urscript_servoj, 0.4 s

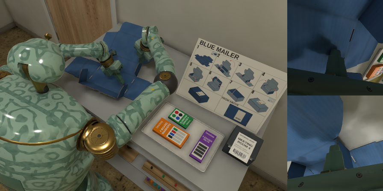R joints 117 21 -96 66 -101 91 -146, 678 -90 859, 8 26 -96, -28 -92 -27, 0. L joints 89 21 -72 97 106 -83 96, 546 -45 796, 2 -55 -84, 3 -83 55, 0. Torso joints 142. Base. Camera -92 -504 1701, 54 28 -80, 48 -88 2
servoj([2.0423, 0.3647, -1.6774, 1.1529, -1.7692, 1.5841, -2.5518]) # right
rq_move(255) # right
servoj([1.5491, 0.3666, -1.2613, 1.6853, 1.8457, -1.4448, 1.6679]) # left
rq_move(255) # left
set_torso([0.142])
set_base([0.000, 0.000, 0.0000])

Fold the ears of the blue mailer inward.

servoj([2.0759, 0.5513, -1.6608, 1.6004, -1.8868, 1.4818, -2.2080]) # right
servoj([1.5391, 0.3610, -1.2688, 1.6746, 1.8251, -1.4386, 1.6678]) # left
set_base([0.000, 0.000, -0.0002])
